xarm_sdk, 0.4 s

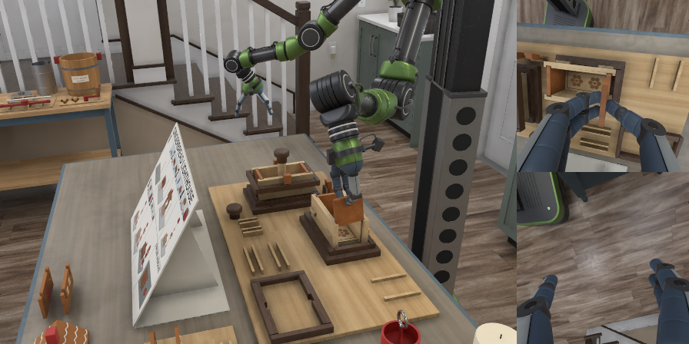R 569 -398 -15, 0 0 -100, 100 0 0, 126, tips 0 -75 146, 12 74 147, -12 74 147. L 370 687 162, -8 -17 -98, -24 96 -14, 1, tips 0 10 144, 12 -8 146, -12 -8 146. Base. Camera 565 1639 699, 0 -90 -44, -100 2 -4
right.set_servo_cartesian([568.8, -398.1, -14.9, -179.8, 0.1, 90.0])
right.set_gripper_position(850)
right.move_thumb(0.0, -74.8, 145.6)
right.move_index(11.5, 73.6, 146.7)
right.move_middle(-11.5, 73.6, 146.7)
left.set_servo_cartesian([370.0, 686.6, 161.8, -171.6, -6.7, -167.2])
left.set_gripper_position(9)
left.move_thumb(0.0, 10.4, 143.9)
left.move_index(11.5, -8.1, 145.9)
left.move_middle(-11.5, -8.1, 146.1)
base.move(0.0, 0.0, 0.0)

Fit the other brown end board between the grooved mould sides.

right.set_servo_cartesian([568.7, -398.1, -14.9, -179.8, 0.1, 90.0])
left.set_servo_cartesian([364.5, 685.3, 151.3, -171.4, -1.9, -167.1])
left.set_gripper_position(0)
left.move_thumb(0.0, -15.7, 128.8)
left.move_index(11.5, 14.8, 133.1)
left.move_middle(-11.5, 14.8, 133.2)
base.move(0.1, -0.2, 0.0)
